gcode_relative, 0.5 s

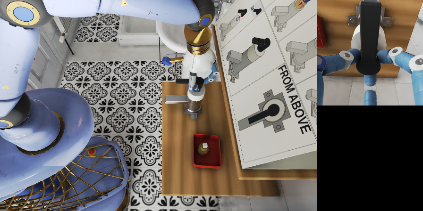R 598 -86 954, 13 -8 -99, 78 62 6, 24, tips 0 -22 144, 16 9 144, -16 9 144. Camera 335 -405 1486, 18 47 -86, 92 -39 -3

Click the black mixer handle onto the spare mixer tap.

G91 G1 X0.0 Y-0.3 Z-11.4 A0.0 B0.0 C0.0 S8.6
